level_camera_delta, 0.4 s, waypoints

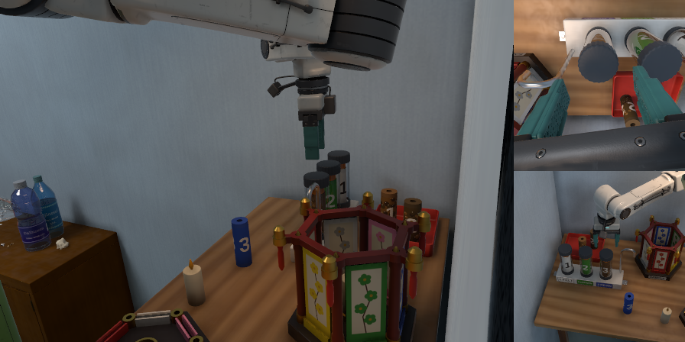R 109 238 821, 0 100 0, 29 0 96, 72. Base. Camera 490, -3 32 95, 100 9 0

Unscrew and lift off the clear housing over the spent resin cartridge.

R499575499500500500500 B500500500
